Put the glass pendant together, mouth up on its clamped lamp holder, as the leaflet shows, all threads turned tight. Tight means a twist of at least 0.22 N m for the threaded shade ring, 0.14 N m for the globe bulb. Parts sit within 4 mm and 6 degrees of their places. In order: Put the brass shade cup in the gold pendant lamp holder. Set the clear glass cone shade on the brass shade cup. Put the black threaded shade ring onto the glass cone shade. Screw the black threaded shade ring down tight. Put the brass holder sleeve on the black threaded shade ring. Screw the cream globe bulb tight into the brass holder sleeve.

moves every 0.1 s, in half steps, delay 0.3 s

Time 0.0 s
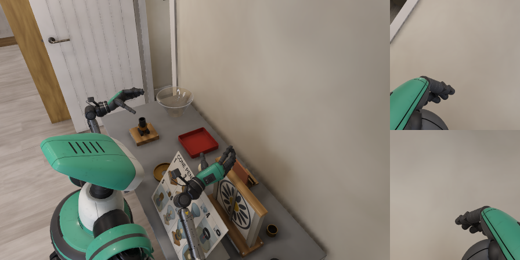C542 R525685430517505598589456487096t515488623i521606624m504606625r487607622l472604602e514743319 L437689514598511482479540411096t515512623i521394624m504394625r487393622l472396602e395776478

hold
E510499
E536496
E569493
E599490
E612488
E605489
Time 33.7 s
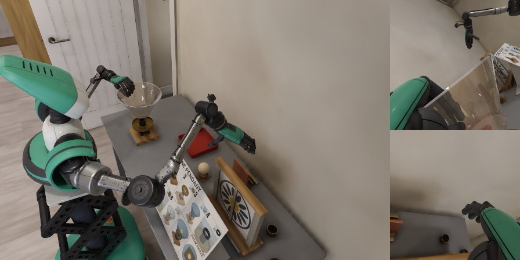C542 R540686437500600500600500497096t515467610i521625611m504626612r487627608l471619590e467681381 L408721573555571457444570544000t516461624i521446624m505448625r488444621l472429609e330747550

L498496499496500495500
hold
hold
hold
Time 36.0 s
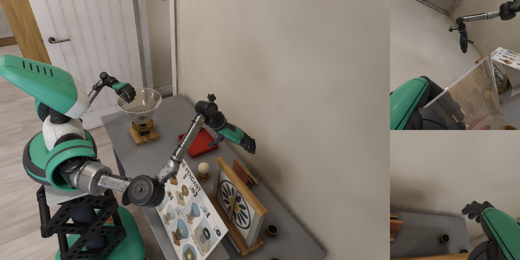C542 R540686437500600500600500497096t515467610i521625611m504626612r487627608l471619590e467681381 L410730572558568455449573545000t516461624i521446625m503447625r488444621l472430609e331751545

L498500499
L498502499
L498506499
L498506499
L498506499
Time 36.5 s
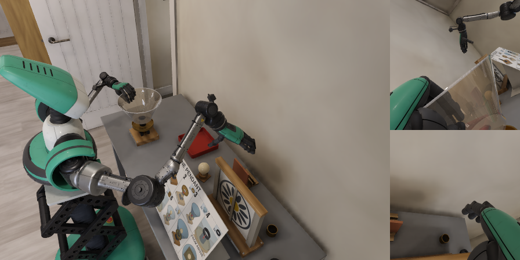C542 R540686437500600500600500497096t515467610i521625611m504626612r487627608l471619590e467681381 L410730572558568455449573545000t516461624i521446625m503447625r488444621l472430609e331751545

L497506501
L497508501
L500508500
L500508500
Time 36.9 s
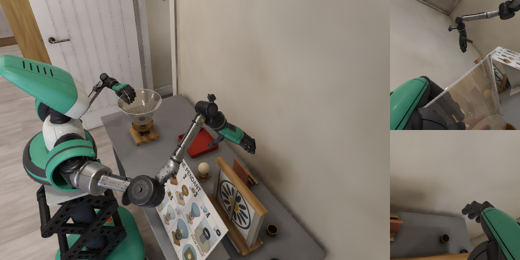C542 R540686437500600500600500497096t515467610i521625611m504626612r487627608l471619590e467681381 L410732571558568455449573545000t516461624i521446625m503447625r488444621l472430609e331751544

L498508499t501476489i500507497l500501500
L498508499
L498508499
L500508500
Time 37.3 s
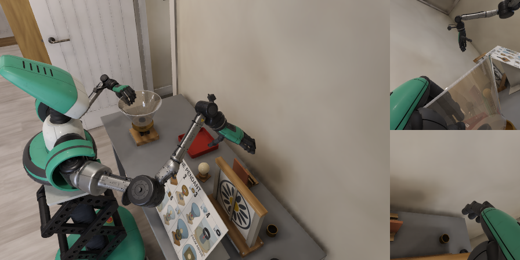C542 R540686437500600500600500497096t515467610i521625611m504626612r487627608l471619590e467681381 L410735572558568455449573545000t516460624i521446625m503447625r488444621l472430609e331752543

L500510500
L498508499
L498508499
L497508501
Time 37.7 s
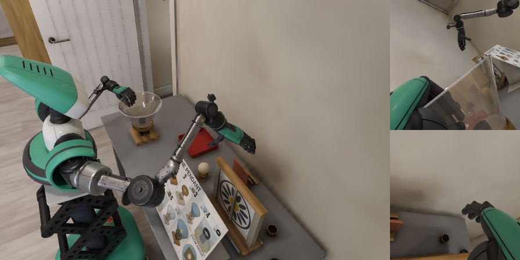C542 R540686437500600500600500497096t515467610i521625611m504626612r487627608l471619590e467681381 L410737572558568455449573545000t515460624i521446624m503447625r488444621l472431609e331752542

L497508501
L498508499
L498508499
L500508500
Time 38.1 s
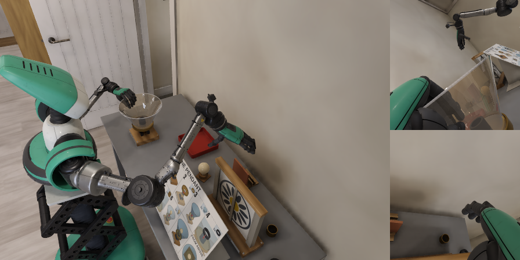C542 R540686437500600500600500497096t515467610i521625611m504626612r487627608l471619590e467681381 L410740572558568455449573545000t515460624i521446624m503447625r488444621l472431609e331753541

L500508500
L498508499
L498496499
hold
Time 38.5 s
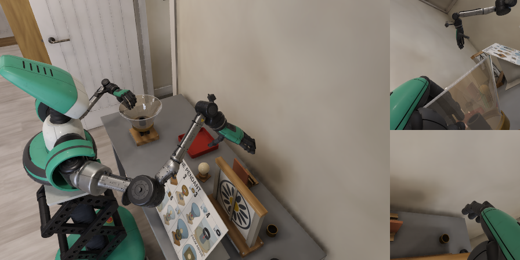C542 R540686437500600500600500497096t515467610i521625611m504626612r487627608l471619590e467681381 L410742572558568455449574545000t515460623i521446624m503447625r488444621l472431609e331753541

hold
hold
hold
hold
